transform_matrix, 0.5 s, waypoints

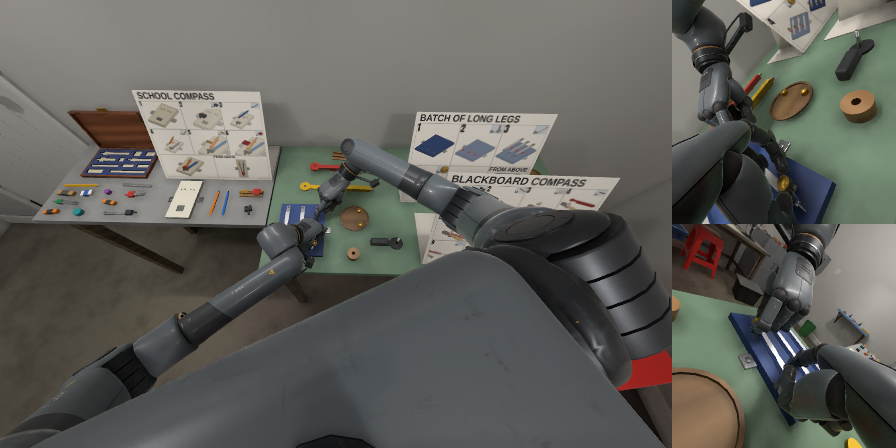R 516 -180 21, -2 15 -99, -12 98 15, 0, tips 35 77 94, 30 110 121, 6 40 65, -13 37 60. L 411 -80 22, 0 1 -100, -57 82 1, 10, tips 16 -27 107, 25 -63 109, 6 -44 65, -13 -42 58. Base. Head -24 61. Camera 109 -26 697, 44 -19 -88, -40 -92 0
right matrix: -0.992 -0.121 -0.019 0.516 -0.123 0.981 0.149 -0.180 0.000 0.150 -0.989 0.021; gripper: 0.000; thumb: 0.035 0.077 0.094; index: 0.030 0.110 0.121; middle: 0.006 0.040 0.065; ring: -0.013 0.037 0.060
left matrix: -0.819 -0.574 -0.001 0.411 -0.574 0.819 0.007 -0.080 -0.004 0.006 -1.000 0.022; gripper: 0.010; thumb: 0.016 -0.027 0.107; index: 0.025 -0.063 0.109; middle: 0.006 -0.044 0.065; ring: -0.013 -0.042 0.058
base: 0.000 0.000 0.000
head: -0.413 1.073

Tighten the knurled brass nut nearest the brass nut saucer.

right matrix: -0.992 -0.122 -0.018 0.515 -0.123 0.983 0.138 -0.181 0.000 0.139 -0.990 0.017; index: 0.031 0.107 0.122
left matrix: -0.971 -0.238 0.000 0.412 -0.238 0.971 0.009 -0.083 -0.002 0.008 -1.000 0.025; gripper: 0.009; thumb: 0.016 -0.028 0.107; index: 0.025 -0.064 0.109; middle: 0.006 -0.044 0.074; ring: -0.013 -0.040 0.065
